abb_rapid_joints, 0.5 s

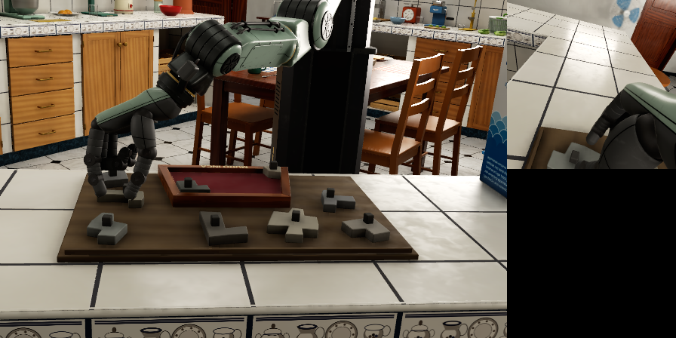R joints 39 43 49 -31 -64 84, 633 -560 993, 34 -12 -93, -34 -94 -1, 14, tips 20 33 149, 20 79 150, 8 53 88, -13 49 80. Torso joints 780. Base. Camera 1538 -542 1325, -93 20 -31, 19 98 6
MoveAbsJ [39.4,43.1,49.5,-31.3,-64.3,84.2], vmax, fine, tool0;
g_MoveTo 13.8;
Set_thumb [19.7,33.0,148.6];
Set_index [20.3,79.2,150.2];
Set_middle [8.2,52.7,87.9];
Set_ring [-13.4,48.5,79.6];
Set_torso [780.1];
Set_base [0.0,0.0,0.0];

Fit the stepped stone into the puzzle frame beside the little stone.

MoveAbsJ [39.6,45.6,42.6,-33.2,-58.4,89.8], vmax, fine, tool0;
g_MoveTo 13.5;
Set_thumb [19.5,32.4,148.6];
Set_index [20.7,78.8,150.2];
Set_middle [8.2,52.4,89.6];
Set_ring [-13.4,48.5,79.3];
Set_base [0.2,0.0,0.0];
